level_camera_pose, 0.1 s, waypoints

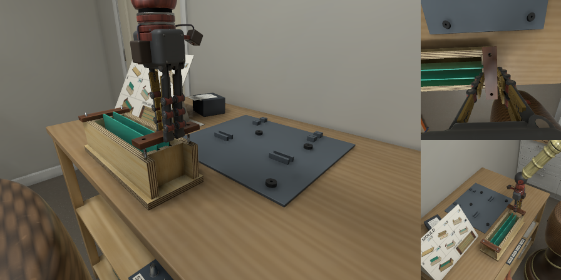R -90 168 453, 1 100 0, 69 -1 -73, 32. Base. Camera 325, -1 40 92, 100 1 0
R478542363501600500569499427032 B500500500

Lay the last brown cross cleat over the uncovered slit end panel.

R477544363500600501567500426000
